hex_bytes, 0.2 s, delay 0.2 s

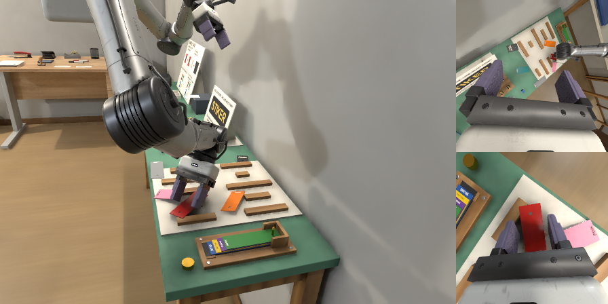R -78 443 651, -30 77 -57, -89 0 46, 52. L -29 93 1048, 45 74 -50, -44 -30 -84, 94. Base. Camera 465, 3 42 91, 100 -6 0

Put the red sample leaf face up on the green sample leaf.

7FC800805800800800A8F800800800800800800000800800800
